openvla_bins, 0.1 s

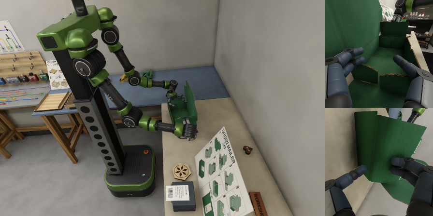R 172 116 1261, -3 -34 94, -38 -87 -32, 48, tips 0 -33 129, 12 33 131, -12 32 130. L 130 -35 1457, 45 59 -67, -88 42 -22, 63, tips 0 41 141, 12 -40 141, -12 -39 142. Base. Camera 992, -10 -77 -63

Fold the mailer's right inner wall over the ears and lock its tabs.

127 124 132 116 133 130 98 128 128 128 128 128 128 128 128 128 128 128 128 128 128 128 129 128 128 128 128 128 128 128 128 128 128 128 128
